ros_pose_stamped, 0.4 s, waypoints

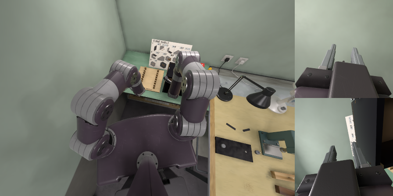R 474 -357 1171, 83 -53 -18, -14 11 -98, 44. L 526 97 1243, 85 52 0, 0 0 -100, 42. Base. Camera 2 -13 1847, 41 -7 -91, -18 -98 0
right_pose: {position: {x: 0.4738, y: -0.3571, z: 1.1712}, orientation: {x: -0.364, y: 0.676, z: -0.561, w: 0.310}}
right_gripper: {position: 0.0442}
left_pose: {position: {x: 0.5258, y: 0.0970, z: 1.2425}, orientation: {x: -0.616, y: 0.344, z: -0.348, w: 0.617}}
left_gripper: {position: 0.0424}
base: {forward: 0.0000, left: 0.0000, turn_left: 0.000}

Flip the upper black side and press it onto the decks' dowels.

right_pose: {position: {x: 0.4418, y: -0.3054, z: 1.0945}, orientation: {x: -0.364, y: 0.610, z: -0.602, w: 0.363}}
left_pose: {position: {x: 0.5254, y: 0.0972, z: 1.2427}, orientation: {x: -0.616, y: 0.344, z: -0.348, w: 0.617}}
base: {forward: -0.0009, left: 0.0005, turn_left: 0.000}
